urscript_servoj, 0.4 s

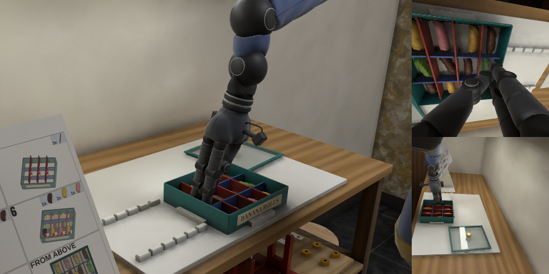R joints 96 29 -111 123 -62 -13 90, 612 -13 70, 13 17 -98, -2 98 17, 0, tips 0 24 174, 15 25 191, -15 29 192. Torso joints 664. Base. Camera -30 718 533, 63 -69 -34, -72 -69 5
servoj([1.6759, 0.5054, -1.9436, 2.1524, -1.0808, -0.2327, 1.5767])
rq_move(255)
set_thumb([0.000, 0.024, 0.174])
set_index([0.015, 0.025, 0.191])
set_middle([-0.015, 0.029, 0.192])
set_torso([0.664])
set_base([0.000, 0.000, 0.0000])

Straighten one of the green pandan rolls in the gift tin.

servoj([1.6993, 0.5202, -1.9085, 2.0996, -1.1088, -0.0434, 1.5480])
set_thumb([0.000, 0.044, 0.162])
set_index([0.015, 0.017, 0.190])
set_middle([-0.015, 0.015, 0.190])
set_base([0.000, 0.000, 0.0001])
